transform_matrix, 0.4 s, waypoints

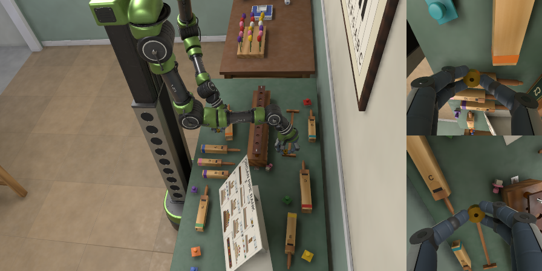R 535 -185 177, -4 1 -100, -98 21 4, 13, tips 0 -15 143, 12 15 145, -12 15 145. L 185 15 84, -8 -34 -93, 99 -9 -6, 13, tips 0 14 143, 12 -16 145, -12 -15 145. Base. Camera 492 -1175 1481, -21 62 -76, 98 15 -14
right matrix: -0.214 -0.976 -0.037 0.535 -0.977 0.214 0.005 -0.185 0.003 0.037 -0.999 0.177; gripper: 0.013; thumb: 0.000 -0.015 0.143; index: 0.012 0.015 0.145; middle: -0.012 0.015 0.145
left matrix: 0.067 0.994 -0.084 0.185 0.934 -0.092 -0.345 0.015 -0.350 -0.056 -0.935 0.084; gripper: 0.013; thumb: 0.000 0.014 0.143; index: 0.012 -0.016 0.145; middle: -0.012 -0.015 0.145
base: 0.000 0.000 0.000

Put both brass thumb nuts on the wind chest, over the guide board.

right matrix: -0.204 -0.978 -0.042 0.535 -0.979 0.204 0.009 -0.183 0.000 0.043 -0.999 0.181; gripper: 0.000; thumb: 0.000 0.009 0.131; index: 0.012 -0.006 0.135; middle: -0.012 -0.006 0.135
left matrix: -0.422 0.906 0.034 0.224 0.768 0.377 -0.518 0.020 -0.482 -0.192 -0.855 0.100; gripper: 0.000; thumb: 0.000 -0.009 0.131; index: 0.012 0.006 0.135; middle: -0.012 0.008 0.134
